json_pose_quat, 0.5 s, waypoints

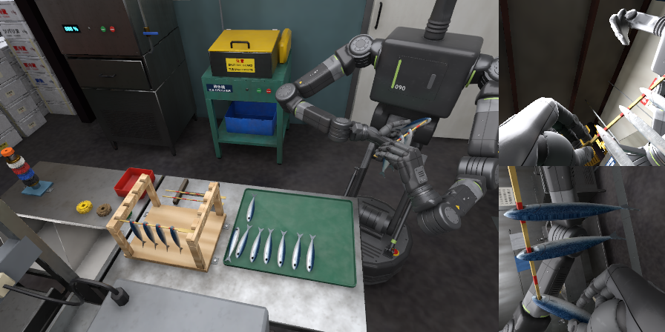R 239 44 284, -72 58 38, 22 71 -67, 8, tips 16 31 124, 15 62 125, 7 45 63, -10 43 56, -22 42 51. L 455 23 330, -40 -90 -17, 20 9 -97, 0, tips 16 -39 124, 22 -54 126, 4 -51 125, -12 -48 121, -28 -49 109. Base. Camera 1167 105 876, -57 -46 -68, -58 81 -7
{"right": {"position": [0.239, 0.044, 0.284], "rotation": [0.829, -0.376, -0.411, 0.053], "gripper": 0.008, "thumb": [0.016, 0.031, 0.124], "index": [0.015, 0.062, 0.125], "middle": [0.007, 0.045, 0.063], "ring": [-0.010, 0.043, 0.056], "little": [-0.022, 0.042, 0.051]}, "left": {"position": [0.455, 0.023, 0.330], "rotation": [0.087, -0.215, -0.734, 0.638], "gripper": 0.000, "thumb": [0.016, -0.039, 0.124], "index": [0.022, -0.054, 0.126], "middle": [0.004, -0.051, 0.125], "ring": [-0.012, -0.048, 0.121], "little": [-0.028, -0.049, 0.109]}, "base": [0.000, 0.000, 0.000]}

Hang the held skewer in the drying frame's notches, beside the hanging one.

{"right": {"position": [0.264, 0.036, 0.284], "gripper": 0.000, "thumb": [0.017, 0.040, 0.122], "index": [0.017, 0.053, 0.122], "little": [-0.021, 0.041, 0.052]}, "left": {"rotation": [0.088, -0.214, -0.734, 0.638], "thumb": [0.017, -0.060, 0.115], "index": [0.020, -0.044, 0.121], "middle": [0.005, -0.045, 0.122], "ring": [-0.011, -0.044, 0.119]}}
